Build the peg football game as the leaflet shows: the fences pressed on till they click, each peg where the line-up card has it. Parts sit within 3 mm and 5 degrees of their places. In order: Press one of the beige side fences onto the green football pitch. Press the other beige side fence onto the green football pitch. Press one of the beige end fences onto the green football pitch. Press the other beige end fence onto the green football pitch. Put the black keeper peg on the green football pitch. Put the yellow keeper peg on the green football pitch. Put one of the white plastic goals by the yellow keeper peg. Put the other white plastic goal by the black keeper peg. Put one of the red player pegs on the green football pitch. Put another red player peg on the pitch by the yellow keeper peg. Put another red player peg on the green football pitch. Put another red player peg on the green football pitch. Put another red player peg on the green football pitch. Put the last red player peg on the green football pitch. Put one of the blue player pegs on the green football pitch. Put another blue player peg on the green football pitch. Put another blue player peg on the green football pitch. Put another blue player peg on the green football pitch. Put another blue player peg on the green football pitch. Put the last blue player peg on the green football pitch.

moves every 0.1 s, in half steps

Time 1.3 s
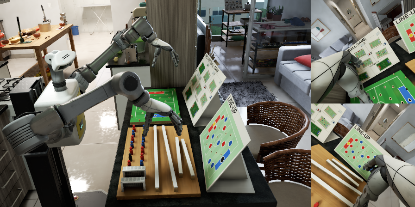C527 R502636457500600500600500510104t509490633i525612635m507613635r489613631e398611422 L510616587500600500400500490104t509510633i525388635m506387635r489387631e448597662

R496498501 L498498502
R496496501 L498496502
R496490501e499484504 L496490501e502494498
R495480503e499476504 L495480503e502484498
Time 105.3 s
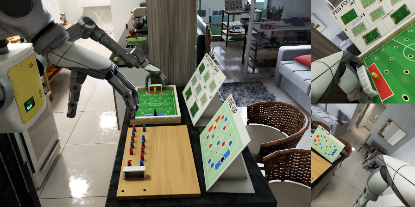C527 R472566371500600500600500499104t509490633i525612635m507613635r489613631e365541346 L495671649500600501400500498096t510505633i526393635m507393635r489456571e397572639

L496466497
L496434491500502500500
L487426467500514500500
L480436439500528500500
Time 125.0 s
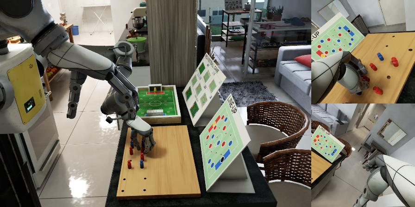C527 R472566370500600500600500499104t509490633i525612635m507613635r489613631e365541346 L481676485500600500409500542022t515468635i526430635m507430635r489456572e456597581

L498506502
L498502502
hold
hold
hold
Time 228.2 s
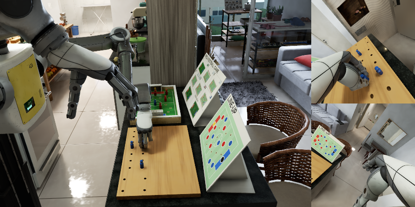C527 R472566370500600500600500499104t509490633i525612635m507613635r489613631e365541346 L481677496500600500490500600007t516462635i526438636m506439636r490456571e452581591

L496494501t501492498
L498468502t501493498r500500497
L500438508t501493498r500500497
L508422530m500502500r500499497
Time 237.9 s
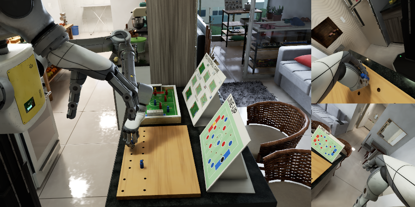C527 R472566370500600500600500499104t509490633i525612635m507613635r489613631e365541346 L469674496500600500541500591007t517461635i526436636m507440635r489456569e453584590

L499432516t500495499r500500497
L500422541t500495498m500501499e480456535
L505432566t500494498r500499498e469458551
L506454589t500493498i499506499m500501499r500499498
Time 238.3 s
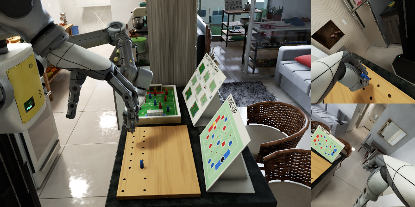C527 R472566370500600500600500499104t509490633i525612635m507613635r489613631e365541346 L470659506501600500541500591007t517461634i526436636m507440635r489456565e448575598

L509472604t500493498r500499498
L510486608t500493498i499506498r500499498e452494562
L510494608t500493498r500499498e454494554
L509498606t500493498
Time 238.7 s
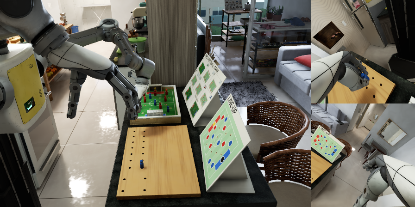C527 R472566371500600500600500499104t509490633i525612635m507613635r489613631e365541346 L472656529501600499541500591006t517461634i526437636m507440635r489454563e437573613

L510498606
L510500608
L510502608e462498533
L508504608e466496528
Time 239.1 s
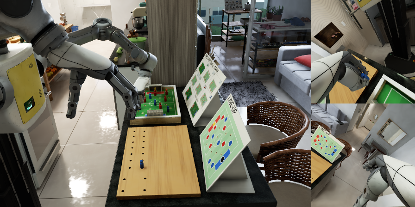C527 R472566370500600500600500499104t509490633i525612635m507613635r489613631e365541346 L475656552501600499541500591006t517461634i526437636m507440635r489454562e426573623

L508512608e468502524
L509522604
L508534588
L505548566
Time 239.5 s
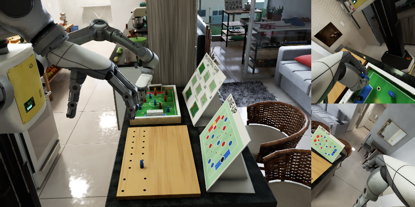C527 R472566371500600500600500499104t509490633i525612635m507613635r489613631e365541346 L477662572500600499541501591006t517461634i526437636m507440635r489454562e420574628

L502552539
L500546518t500494498
L499530506t500495498m500500501
L496514499t500495499r500500501
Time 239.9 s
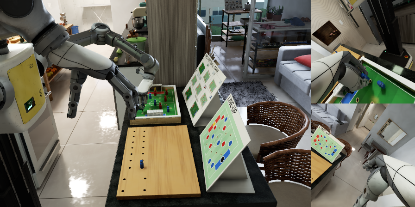C527 R472566371500600500600500499104t509490633i525612635m507613635r489613631e365541346 L477671576500600500541500591007t517461634i526437636m507440635r489454562e420580628

L496502499t500495499
Lt500494499i499505499r500501501
hold
L498500500
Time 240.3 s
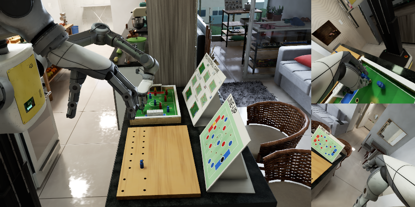C527 R472566371500600500600500499104t509490633i525612635m507613635r489613631e365541346 L477671576500600500541500591007t517461635i526437636m507440636r489455564e420580628

L500504498
L500508498e512502492
L498512498
L498516500
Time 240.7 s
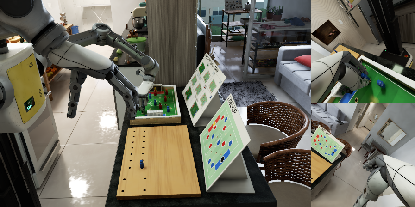C527 R472566371500600500600500499104t509490633i525612635m507613635r489613631e365541346 L477673576500600500541500591007t517461635i526437636m507440636r489455564e422580627

L498520502
L498516502
hold
hold
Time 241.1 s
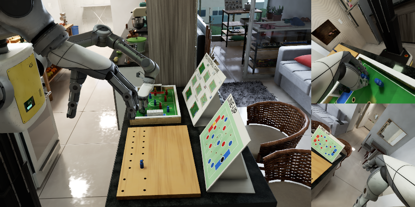C527 R472566371500600500600500499104t509490633i525612635m507613635r489613631e365541346 L477676576500600500541500591007t517461635i526437636m507440636r489455564e422582627

hold
Lt500497499i499503499
Lt500499500i500501500
Lt500501500i500499500m500499500
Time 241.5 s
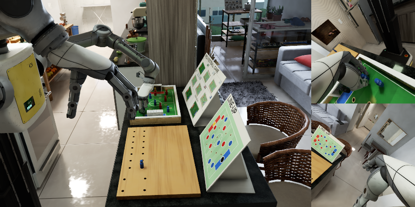C527 R472566371500600500600500499104t509490633i525612635m507613635r489613631e365541346 L477676576500600500541500591009t516462635i527436636m507439636r489455564e422582627

Li500499500
Lt500501500i500499500m500498500
Lt500501500i500499500m500498500
Lt499504500i500495500m500495500
Lt499506500i499494500m500492500r500501504
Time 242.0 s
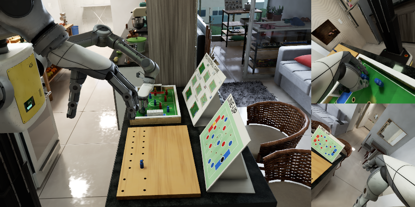C527 R472566371500600500600500499104t509490633i525612635m507613635r489613631e365541346 L477676576500600500541500591015t516465635i526432636m507435636r489455564e422582627

Li499496499r500501505
Lt500502499m500497500r500501505
Li500500499r500500504
hold
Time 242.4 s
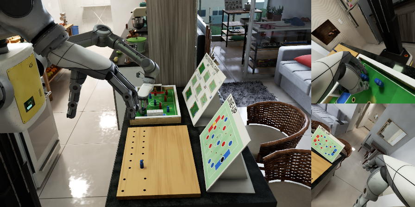C527 R472566371500600500600500499104t509490633i525612635m507613635r489613631e365541346 L477676576500600500541500591022t515468634i526430635m507430636r489456570e422582627

L498482500
L498454500
L497434485500496500500
L498424463500490500500e496460499
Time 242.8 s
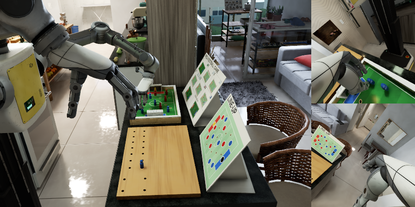C527 R472566371500600500600500499104t509490633i525612635m507613635r489613631e365541346 L477666573501600500539500592022t515468634i526430635m507430636r489456571e420578628

L499426438500484500500e506462493
L498438422500480502500e510472490
L500450410500476502500e518474483
L501460406500474500500i500501500e523478480
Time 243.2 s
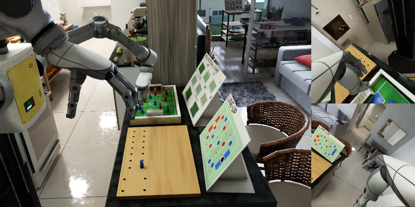C527 R472566370500600500600500499104t509490633i525612635m507613635r489613631e365541346 L478653555500600501524499597022t515468634i526430635m507430636r489456571e422570626

L502466404498474500500e525484479
L500470402498474500500e533480470
L498476400498474500500e536480467
L498480400498474498500e539478461
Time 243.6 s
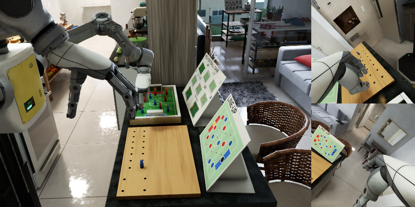C527 R472566370500600500600500499104t509490633i525612635m507613635r489613631e365541346 L479647534499600501504499600022t515468634i526431635m507430636r489456571e428565620

L499486398498472498500e545474450
L501494396498472498500
L501500398498472498500
L501506398498474498500
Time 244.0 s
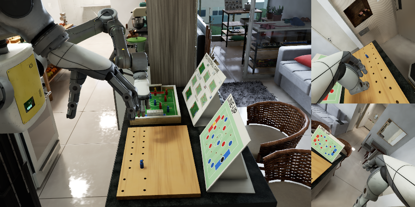C527 R472566370500600500600500499104t509490633i525612635m507613635r489613631e365541346 L480646511499600502483498599022t515468634i526431635m507430636r489456571e438559608

L498512400496474497500
L497520399496472497500
L498526402498474498500
L502528402498474498500
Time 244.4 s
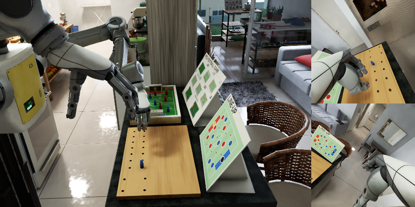C527 R472566370500600500600500499104t509490633i525612635m507613635r489613631e365541346 L480651488499600502464498593022t515468634i526431635m507430636r489456571e450568594

L502532404496474497500
L501536406496474497500
L500538414498476498500
L499538428498480498500
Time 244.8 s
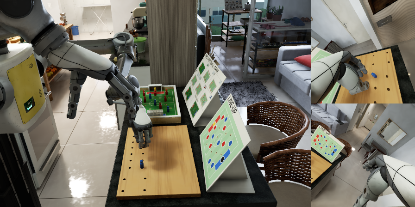C527 R472566370500600500600500499104t509490633i525612635m507613635r489613631e365541346 L480658468499600501447499585022t515468634i526431635m507430636r489456571e458585578

L500538449498486498500e513552446
L500536469498490498500
L499526485
hold
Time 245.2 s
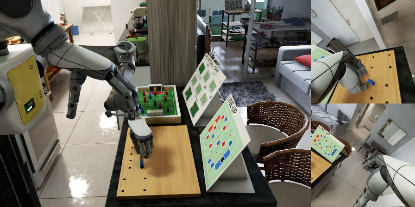C527 R472566370500600500600500499104t509490633i525612635m507613635r489613631e365541347 L481665462499600500442499582022t515468634i526431635m507430636r489456571e460594570

L498502502
hold
hold
L498516502500498498500
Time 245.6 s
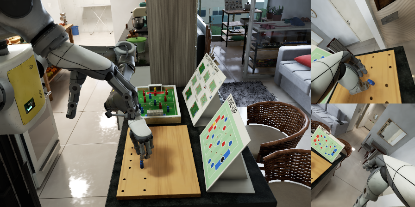C527 R472566370500600500600500499104t509490633i525612635m507613635r489613631e365541346 L481666462500600500442500582022t515468634i526431635m507430636r489456571e460594570

L498536502
L497544504
L497540504
L497530504
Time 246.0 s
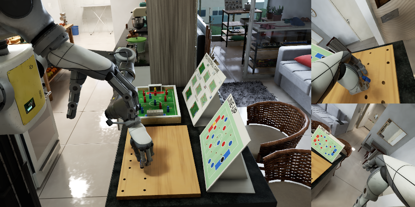C527 R472566370500600500600500499104t509490633i525612635m507613635r489613631e365541347 L481675462500600500442500581022t515468634i526431635m507430636r489456571e459602569

L498518502
hold
hold
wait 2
Li500501500m500502499
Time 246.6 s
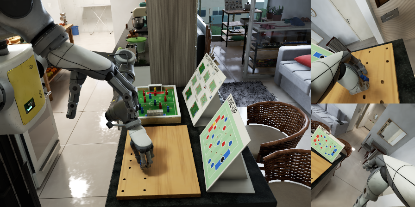C527 R472566370500600500600500499104t509490633i525612635m507613635r489613631e365541347 L481677462500600500442500581022t515468634i526431635m507430636r489456571e458604569

Lt501496500i500504500m500506499
Lm500505500
Li500504500m500504500
Lt500497500i500504500m500504500
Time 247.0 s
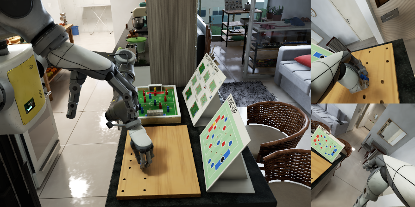C527 R472566370500600500600500499104t509490633i525612635m507613635r489613631e365541347 L481677462500600500442500581012t516464634i526436635m507436635r489456571e458604569

Lt500497500i500504500m500505500
Lt500497500i500504500m500504500
Lt500501500m500499500
Lt500496499i499501499m500501499
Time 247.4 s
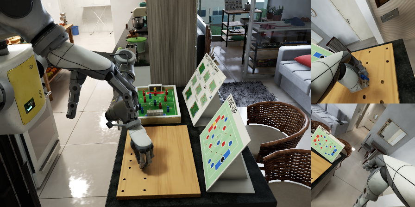C527 R472566370500600500600500499104t509490633i525612635m507613635r489613631e365541347 L481676462500600500442500581009t516464634i526439636m507439635r489456571e458604569

Lt501492498i499502499m500503498r500500497
L497494504t500495498i500500499m500502499
L497468504t500496499i500502499m500503499r500500497
L499440506500498500500t500497499r500500497e507452504
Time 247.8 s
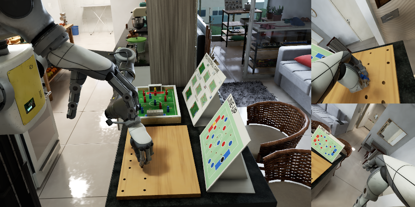C527 R472566370500600500600500499104t509490633i525612635m507613635r489613631e365541347 L481672462501600500441500581008t516463634i526438635m507439635r490456568e459602569

L504426527500490500500t500496499r500500497e503442523
L509426553500482500500t500495499r500499497e495446546
L515442577500472502500t500495499e488458557
L519464594500466500500t500494499i499503500r500499498
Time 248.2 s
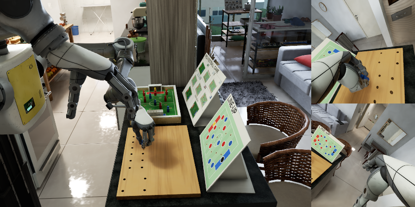C527 R472566370500600500600500499104t509490633i525612635m507613635r489613631e365541346 L484658474500600500429500570008t516462634i526438635m507439635r489455564e457591578

L520482600500464500500
L520488598502464500500t500494498m500504499
L521496596502464500500t500494498r500499499e471496559
L521498596502464500500t500494498e470494557
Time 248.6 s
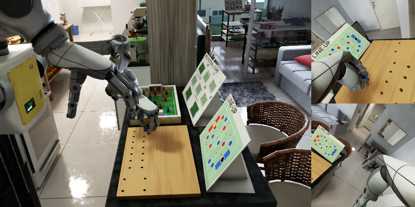C527 R472566370500600500600500499104t509490633i525612635m507613635r489613631e365541346 L489656496500600500413501548007t516462634i525438636m507439636r489454563e451590594

L518500598502462500500e468496555
L518500598500462500500e466492554
L520500600500464500500
L520498598502464500500
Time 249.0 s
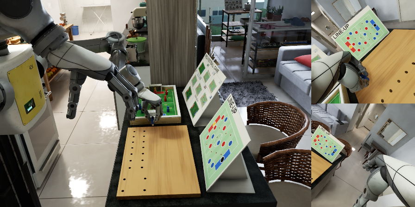C527 R472566370500600500600500499104t509490633i525612635m507613635r489613631e365541347 L493656517500600499403500522007t516462634i525438636m507439636r489454562e443589606

L520498598502464500500
L519500596502464500500
L519500596502464500500e471490533
L521498596502464500500e473486529
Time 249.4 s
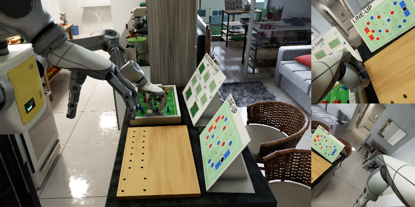C527 R472566370500600500600500499104t509490633i525612635m507613635r489613631e365541346 L498656538500600500400500495007t516462634i525438636m507439636r489454562e435587615

L521498596500464500500e472488529
L519498596500464498500e472492527
L521498596502464498500e477492522
L519500596502464500500e479494520
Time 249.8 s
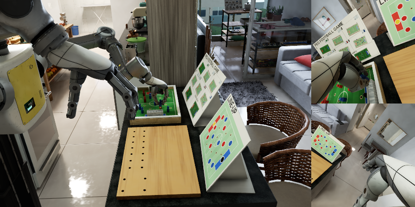C527 R472566370500600500600500499104t509490633i525612635m507613635r489613631e365541346 L503656559500600500405500467007t516462634i525438636m507439636r489454562e428585622

L519498596502464500500e480494516
L519498596502464500500e483494515
L519498596500464500500e486492509
L521498596500464498500
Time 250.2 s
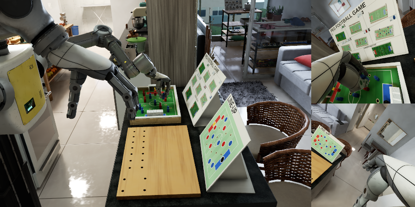C527 R472566370500600500600500499104t509490633i525612635m507613635r489613631e365541346 L507656580499600499418499443007t516462634i525438636m507439636r489454562e423583626

L521496596502464498500
L519500594502464500500
L519502594502464500500
L519506594502464498500e505504497
